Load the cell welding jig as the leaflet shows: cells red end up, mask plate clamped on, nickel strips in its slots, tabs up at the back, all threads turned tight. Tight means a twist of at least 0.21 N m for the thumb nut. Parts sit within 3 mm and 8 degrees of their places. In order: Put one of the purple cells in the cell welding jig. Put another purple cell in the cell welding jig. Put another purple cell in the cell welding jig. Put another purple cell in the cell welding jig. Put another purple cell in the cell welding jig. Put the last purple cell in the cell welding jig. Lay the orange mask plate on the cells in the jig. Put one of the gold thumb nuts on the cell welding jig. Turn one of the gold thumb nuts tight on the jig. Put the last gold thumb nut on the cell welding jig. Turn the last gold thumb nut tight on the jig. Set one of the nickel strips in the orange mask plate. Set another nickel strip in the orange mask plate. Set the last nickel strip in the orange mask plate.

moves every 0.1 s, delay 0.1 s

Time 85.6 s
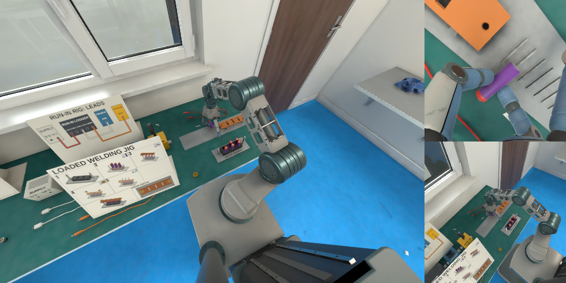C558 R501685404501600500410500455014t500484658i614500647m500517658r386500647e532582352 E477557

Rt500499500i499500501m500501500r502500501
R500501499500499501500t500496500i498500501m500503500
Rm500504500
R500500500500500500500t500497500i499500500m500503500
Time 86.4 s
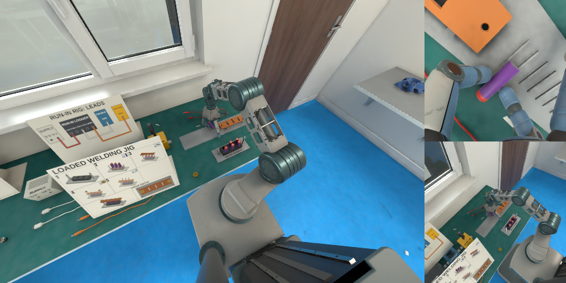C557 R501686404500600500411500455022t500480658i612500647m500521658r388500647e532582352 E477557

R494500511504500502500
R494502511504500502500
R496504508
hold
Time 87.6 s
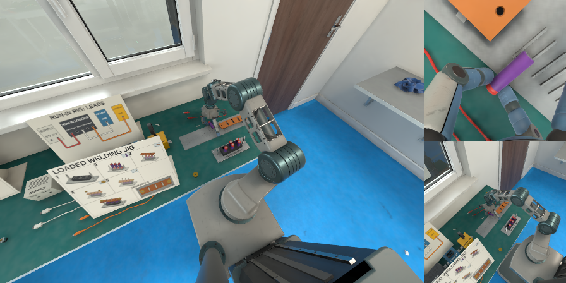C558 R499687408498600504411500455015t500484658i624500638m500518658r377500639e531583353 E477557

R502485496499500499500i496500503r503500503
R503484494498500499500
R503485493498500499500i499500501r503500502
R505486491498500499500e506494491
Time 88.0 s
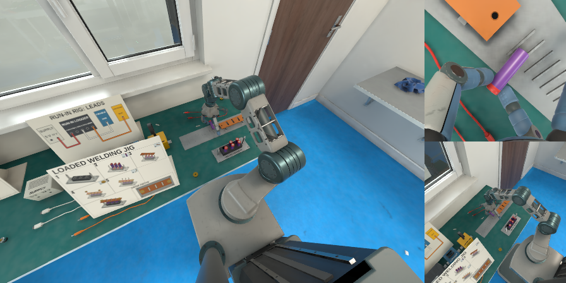C558 R500681406499600502411500455015t500484658i620500641m500518658r380500641e532579351 E477557

R505488490498500499500
R506490490
R504493492
R502496495499500500500
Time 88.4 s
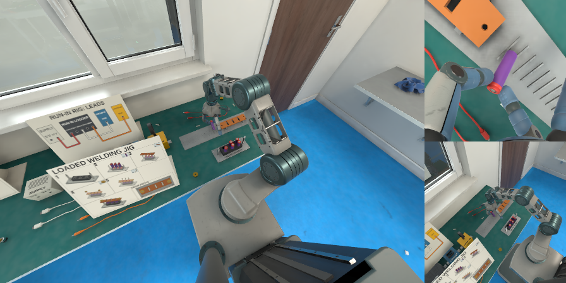C557 R502676402500600501411500455015t500484658i620500642m500518658r381500642e534576347 E477557

hold
Ri499500501r499500500
hold
Rt500504498m500492497r500500501
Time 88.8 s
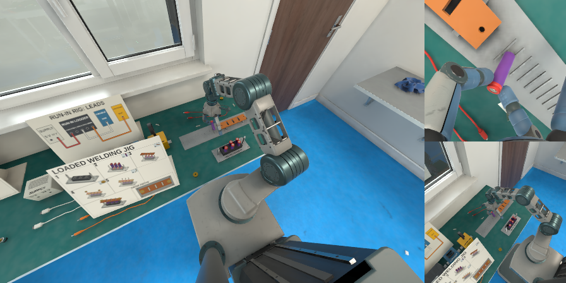C557 R502676402500600500411500455015t500484658i619500642m500518658r380500642e535576347 E477557

Rt500507497i494500505m500488495r506500505
R501495499t500508496i493500505m500486493r507500505
R502485497i493500505m500487494r507500505
R505476489i493500505r507500505
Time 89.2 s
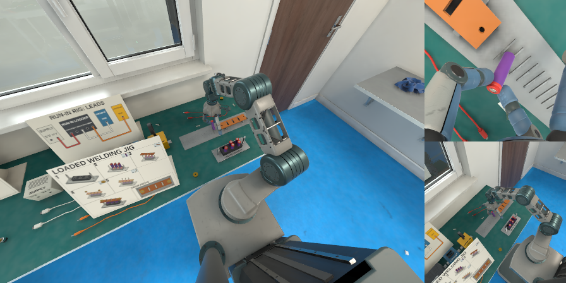C558 R503673401500600500411500455013t500484657i612500647m500516657r387500647e535575346 E477557

R508472479i493500505r507500505
R511476468501500500500i493500504r507500505
R513484459502500501500i495500503r507500504
R515491453502500501500i496500502r504500502
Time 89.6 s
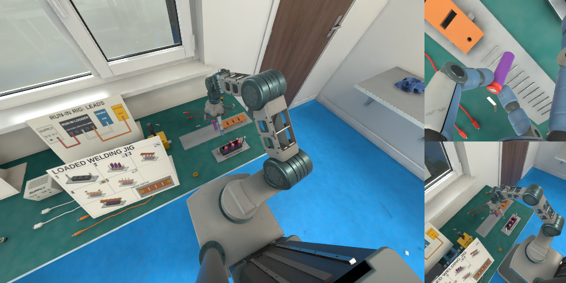C558 R507664389499600503411500455013t500484657i605500652m500516657r394500652e541564333 E477557

R517494452503500501500i495500502
R517497452505500503500i496500502r503500501e520481451
R518502452508500505500i496500502r504500502e521483447
R518505458509500505500e519484454
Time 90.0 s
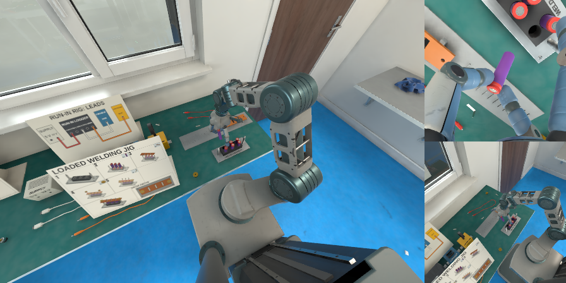C557 R514663368494599512411500455013t500484657i600500655m500516657r399500654e549556312 E477557

R514505469508500504500i497500501r504500502e515486467
R509504481505500503500e510491481
hold
R501500498
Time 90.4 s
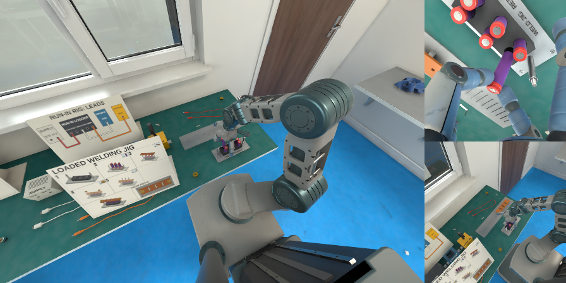C557 R518664359490597520411500455013t500484657i597500656m500516657r402500656e554552302 E477557

hold
hold
R499503500501500501500t500506497m500489494
R498506500503500501500t500505498m500491496
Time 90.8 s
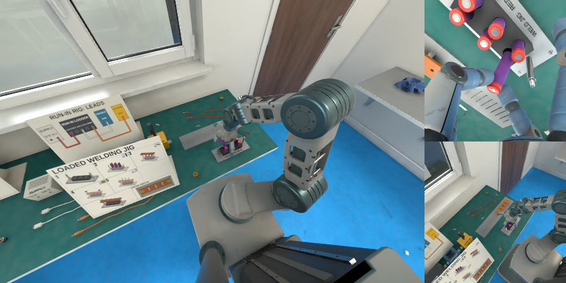C557 R518665359489597520411500455013t500484657i597500656m500516657r402500656e554552302 E477557

R499507500i502500499m500492496r499500499e498499504
R500506500t500504499i504500498m500493497r496500498e498498506
R499504502t500504498i506500497m500494497r494500497e499499505
R499502501i507500497r494500497
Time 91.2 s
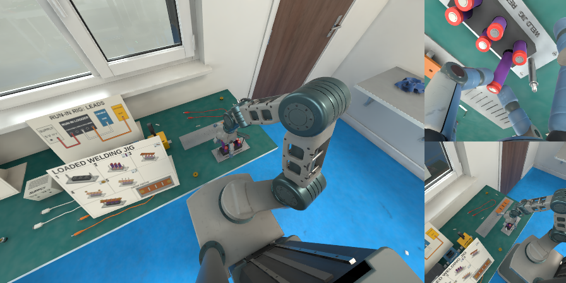C557 R518667359489597522411500455014t500484658i600500654m500516657r399500654e553552304 E477557

R499501501501500501500t500504498i506500497r494500497
R500502499i505500497m500494497r495500497
R501502497503500501500i504500498r495500497
R502502497505500502500i504500498
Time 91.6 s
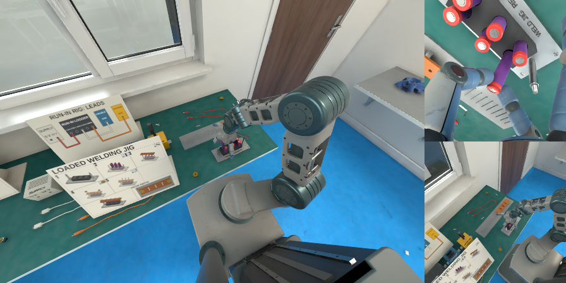C558 R517668359488596525411500455014t500484657i607500651m500517658r393500651e553552304 E477557

R503502495508500504500t500503499r497500498
R504501493511500506500
R504501492512500506500i501500499m500495498r498500499
R504502493510500505500e501500485
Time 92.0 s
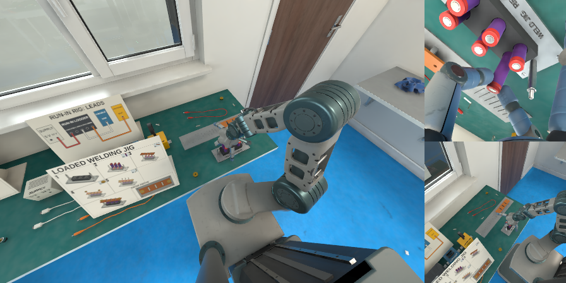C557 R519668357481591538411500455014t500483658i610500649m500517657r390500649e555551298 E477557

R502502496506500503500i501500499
hold
hold
hold
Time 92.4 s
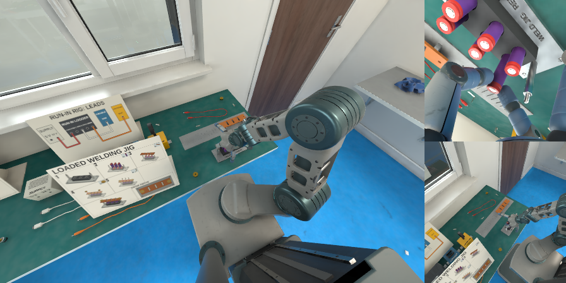C558 R519669356479588543411500455014t500484658i611500649m500517658r389500649e554551296 E477557

R501502498501500501500i501500499r499500499
R503504496502500501500t500503499i502500499m500496498
R502508496i503500498r497500498
R501510498501500501500t500502499i502500499m500497499r498500499
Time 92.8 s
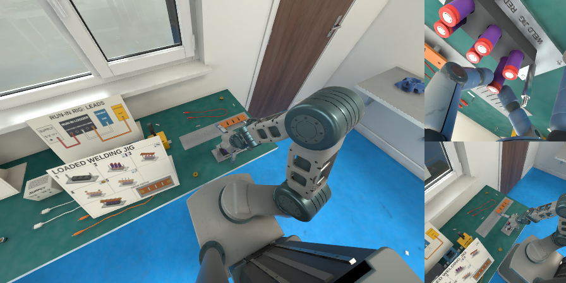C557 R520671355478587545411500455015t500484658i613500647m500517658r388500648e554552296 E477557

R500507500t500501500i499500500m500499500r501500500
Rt500499500i498500501m500502501r502500501
Rt500497499m500505500
Rt500497499
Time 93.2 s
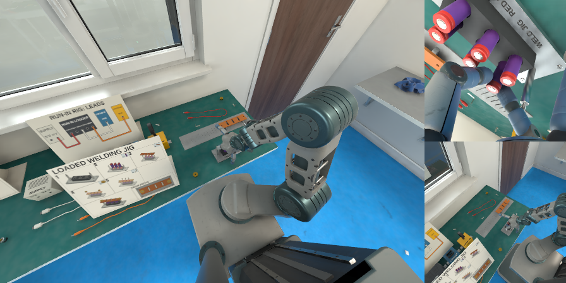C557 R520672355477586545410499456015t500481658i611500648m500516657r389500648e553552297 E477557

Rm500506501
R499500499500499499500
R499491499m500508502
R499482501499502499500t500494500i503500498m500514502r497500498
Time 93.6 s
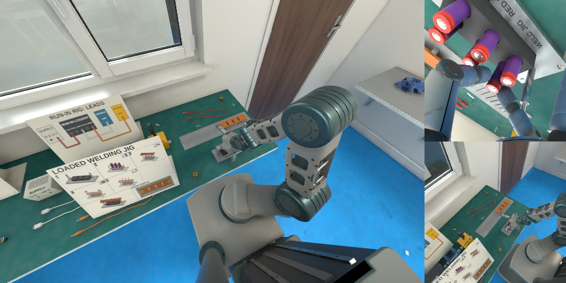C558 R520671355477587544411499455020t500479658i611500648m500519657r389500648e554551296 E477557

R503478513497511498500t500482500i507500495m500523501r493500495
R507480526494520497500t500481500i509500494r491500493
R510484536491528497500t500487500i508500494m500511500r491500493
R511487541489533498500i506500495e491503533
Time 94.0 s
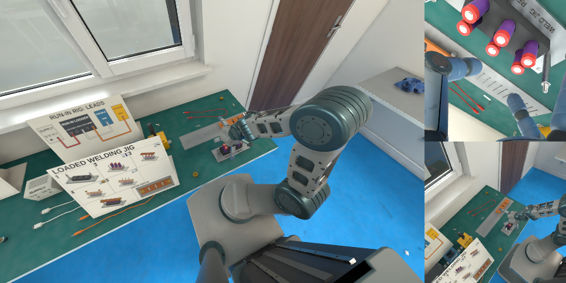C557 R523663364491591541402500480060t500461658i620500642m500540658r380500642e555550297 E477557

R511492544488534499500r496500497
R511497545489534500500i502500498
R513499544489535502500r499500499
R514500543490534503500i501500499
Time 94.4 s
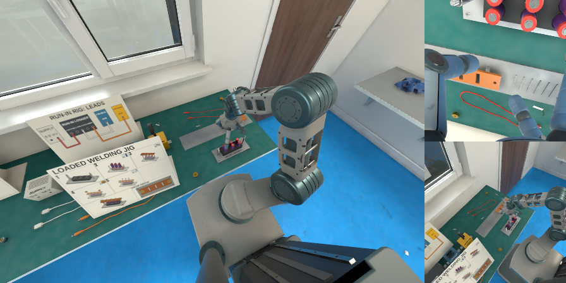C557 R529661383507597525405499531062t500459658i623500639m500540658r377500639e550555316 E477557

R514504544490534505500
R514508543491534506500
R515516543492533507500
R514523540494531507500
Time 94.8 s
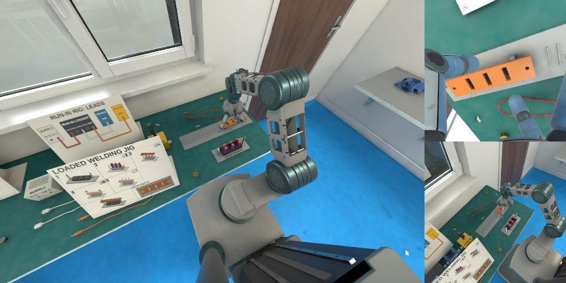C557 R535664400507600506432500573062t500459658i624500638m500540658r376500638e550564337 E477557

R512523532496525507500
R508517523498518506500e509523524
R505509512499509503500e506513510
hold
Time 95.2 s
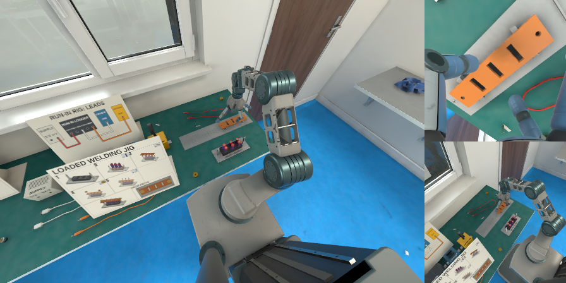C558 R538672410500600499455501589062t500459658i624500638m500540658r376500638e552573348 E477557

hold
hold
R499510500
R499521501
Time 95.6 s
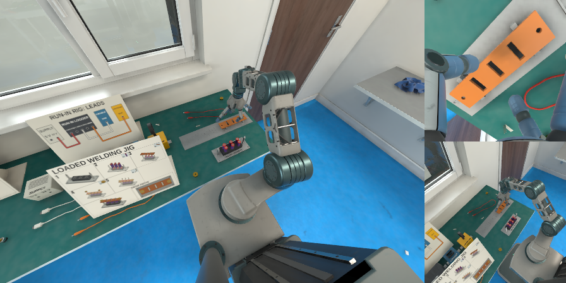C557 R538673411500600500455500589062t500459658i624500638m500540658r376500638e552574349 E477557

R500524501
R500521500
R500518500
R500515500
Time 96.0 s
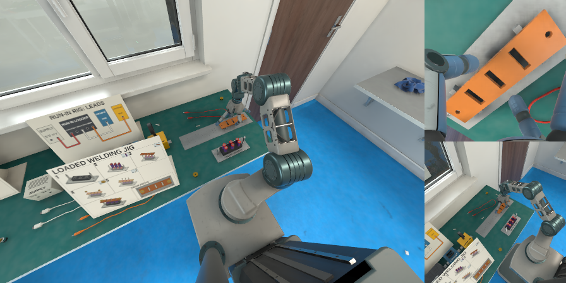C557 R538682411500600500455500589062t500459658i624500638m500540658r376500638e551578352 E477557

R500509500
hold
hold
Rt500505500m500494500
hold
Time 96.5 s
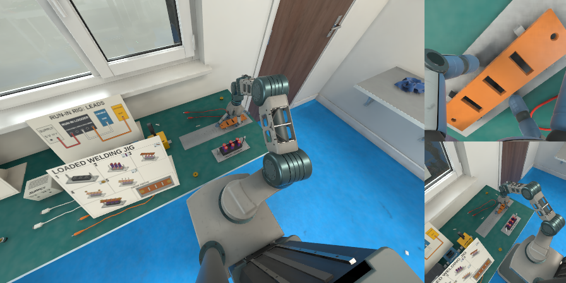C557 R538685411500600500455500589061t500459658i624500638m500540658r376500638e551579353 E477557

Rt500505500m500494500
Rt500505500m500494500
Rt500505500m500494500
Rt500505500m500497500
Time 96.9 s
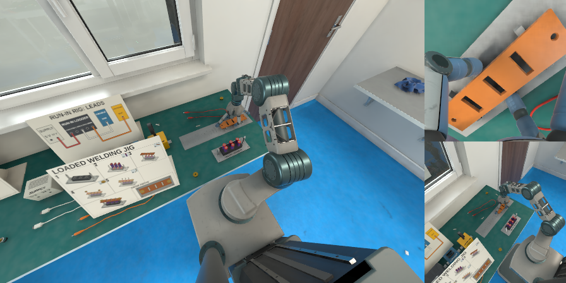C557 R538685411500600500455500589048t500466658i624500638m500533658r376500638e551579353 E477557

Rt500503499m500495498
Rt500506497i498500502m500489495r502500502
Rt500510496i494500505m500483493r506500506
Rt500510496i493500506r507500506
Rt500510496i493500506m500484494r508500506
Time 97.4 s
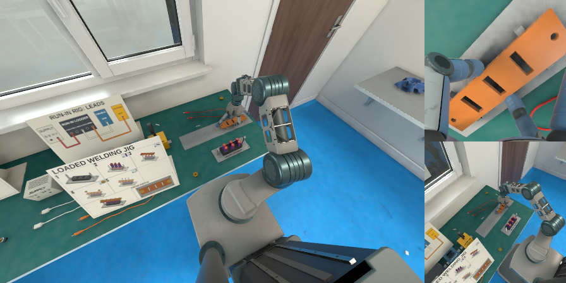C557 R538685411500600500455500589045t500468657i619500643m500531657r381500643e551579353 E477557

Ri493500505r507500506
Ri493500505r507500505
Ri493500505r507500505
Ri493500505r506500504
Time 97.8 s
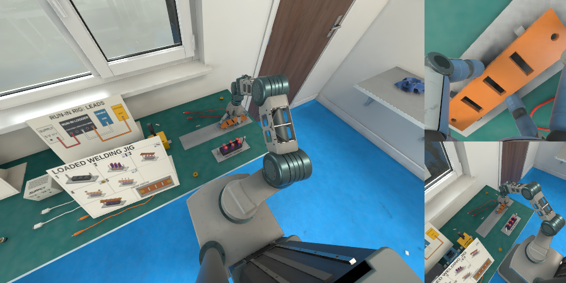C557 R538685411500600500455500589044t500468657i611500649m500532657r389500649e551579353 E477557

R500497500i493500504r505500503
R500487500i496500502
R500474499r504500502
R500463497i495500503r505500503
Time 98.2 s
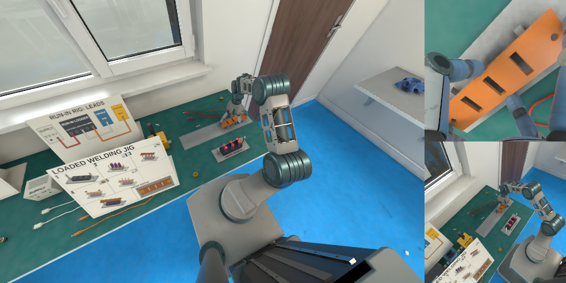C558 R538679411500600500455500589044t500468657i607500651m500532657r392500651e552576351 E477557

R499459491i493500504r505500503
R496465476500500500500e505479470
R494476460e505477462
R494488450e504477461
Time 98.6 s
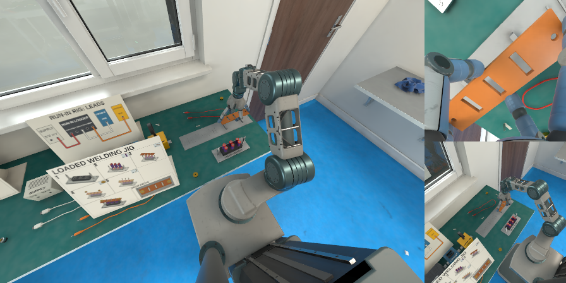C557 R537665401500600501455499589045t500468657i607500651m500532657r393500651e553566339 E477557

R492496446e504479461
R492500444e503482460
R492500443
R492500444
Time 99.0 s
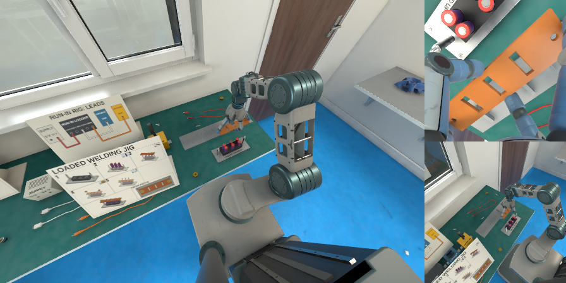C557 R534664378500600501455499589045t500468657i607500651m500532657r393500651e555558322 E477557

R493500447
R495503458
R496506471
R497505486
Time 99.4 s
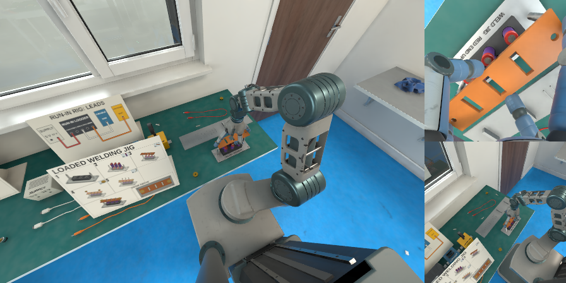C557 R531666359500600501455499589045t500468657i607500651m500532657r393500651e555553310 E477557

hold
hold
hold
R500501500
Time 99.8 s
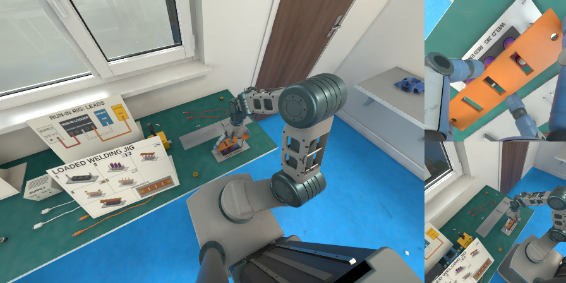C557 R531666358500600500455500589045t500468657i607500651m500532657r393500651e555553310 E477557

R500503500
R500505500
R500506501
R500506500
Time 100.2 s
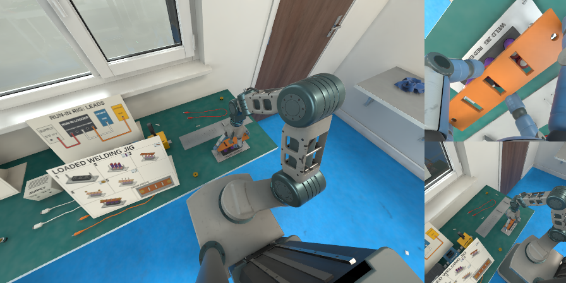C557 R531668358500600500455500589045t500468657i607500651m500532657r393500651e555554311 E477557

R500505500
R500505500
R500505500
R500504500
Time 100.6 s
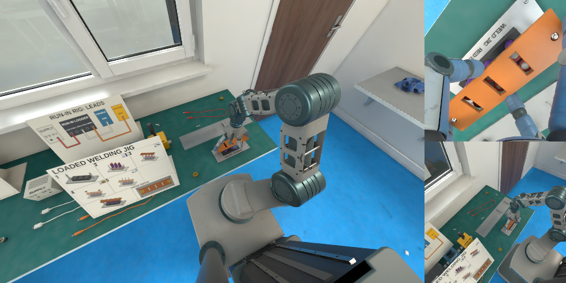C557 R531670358500600500455500589045t500468657i607500651m500532657r393500651e554555312 E477557

R500502500
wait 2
R500501500t500507498i496500502m500488496r504500502
Rt500502500i499500501m500496499r501500501
Rt500499500i499500500m500501500r500500501
Rt500497500i499500500m500504500
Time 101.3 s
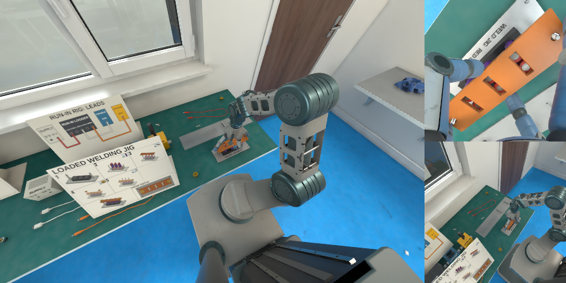C557 R531671358500600500455500589047t500467657i608500651m500533658r392500651e554555313 E477557

Rt500496500m500504500r498500499
Ri499500501r501500500
Rt500499500i498500501m500502500
hold
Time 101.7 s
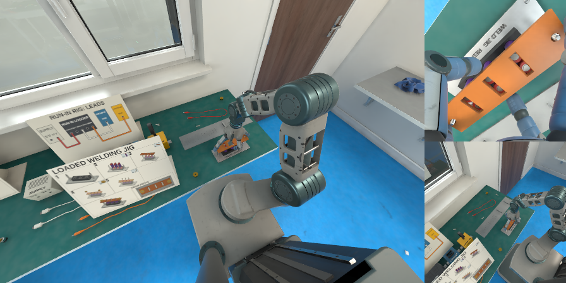C557 R531671358500600500455500589054t500463657i608500650m500536658r391500650e554555313 E477557

R500498500r502500501
R500491500i498500502
R500484500i500500501
R500482501i505500497m500501500r496500497
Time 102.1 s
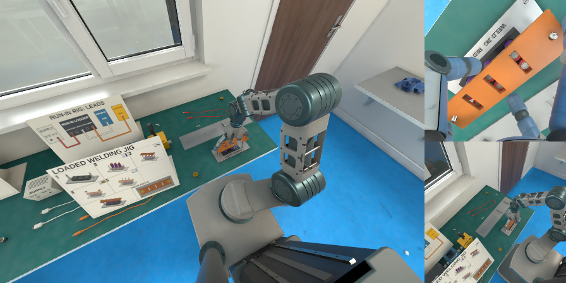C557 R531667358500600500455500589054t500463657i606500652m500537658r393500651e555553311 E477557

R500484501t500499500i511500492r490500493
R500490500i513500490r488500491
Ri511500491r489500492
Ri508500494r492500494
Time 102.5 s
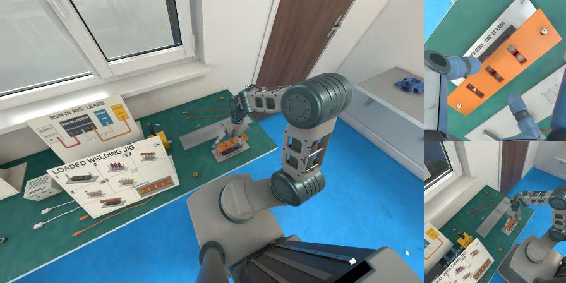C557 R531663358500600500455500589056t500463657i619500642m500538658r381500643e556552309 E477557

Rr495500496
Rt500499500m500501500
Rt500490503i496500503m500510502r504500503
Rt500473505i486500511m500528505r514500511
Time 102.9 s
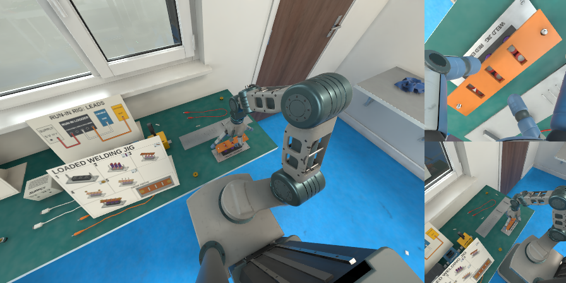C557 R531663358500600500455500589061t500460658i622500640m500540658r378500640e556552309 E477557

Rt500460502i476500515m500542502r524500515
Rt500456497i475500514m500545497r525500514
Rr518500509
Ri491500504m500517496
